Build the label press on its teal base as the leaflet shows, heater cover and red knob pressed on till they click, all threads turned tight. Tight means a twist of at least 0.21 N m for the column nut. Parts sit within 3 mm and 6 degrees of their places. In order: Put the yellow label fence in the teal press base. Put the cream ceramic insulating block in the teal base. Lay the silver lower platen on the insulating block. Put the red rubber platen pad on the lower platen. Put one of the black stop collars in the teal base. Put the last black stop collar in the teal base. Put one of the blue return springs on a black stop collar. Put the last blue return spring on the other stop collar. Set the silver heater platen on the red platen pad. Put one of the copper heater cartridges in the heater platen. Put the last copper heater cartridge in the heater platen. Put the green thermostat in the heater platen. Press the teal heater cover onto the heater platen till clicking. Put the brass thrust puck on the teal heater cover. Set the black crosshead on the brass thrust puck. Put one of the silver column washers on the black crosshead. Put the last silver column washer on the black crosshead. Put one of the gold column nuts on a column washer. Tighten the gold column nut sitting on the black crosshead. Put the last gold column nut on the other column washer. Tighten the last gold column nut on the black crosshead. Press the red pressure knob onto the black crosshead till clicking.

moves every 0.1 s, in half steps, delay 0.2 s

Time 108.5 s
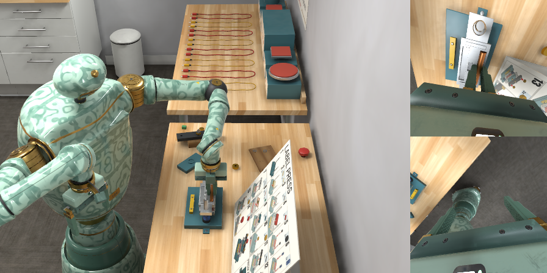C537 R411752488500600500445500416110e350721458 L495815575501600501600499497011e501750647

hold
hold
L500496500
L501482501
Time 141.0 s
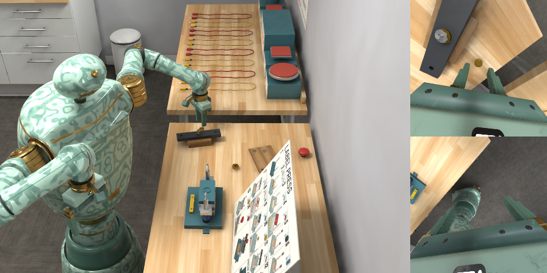C537 R411752488500600500445500416110e350721458 L485825702499600502450498586040e419745713

L500520500
L500508500
hold
hold
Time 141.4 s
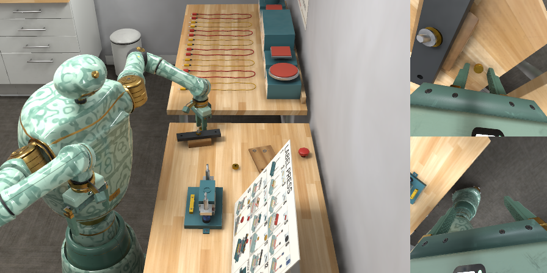C537 R411752488500600500445500416110e350721458 L485833702499600502450498587040e420748713

L500500500501500501460
hold
hold
hold
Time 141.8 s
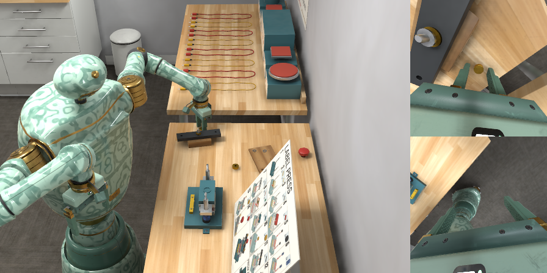C537 R411752488500600500445500416110e350721458 L485833702499600503450497587025e421748713

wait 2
L499480501
L499458499e486486501
L501432490e485474502
L503412476500502500500e493462502
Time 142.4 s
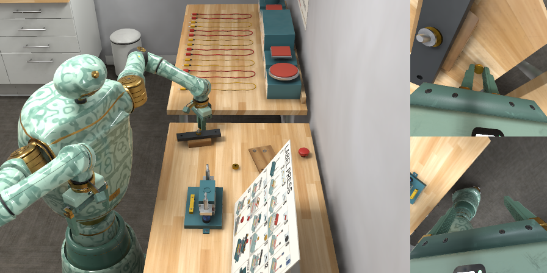C537 R411752488499600500445500416110e350721458 L485831702499600503450497586020e420747713

L510408447500518500500e506460503
L515416417500536500500e528468501
L520430397500544500500e547476502
L521448387500546500500e567486501
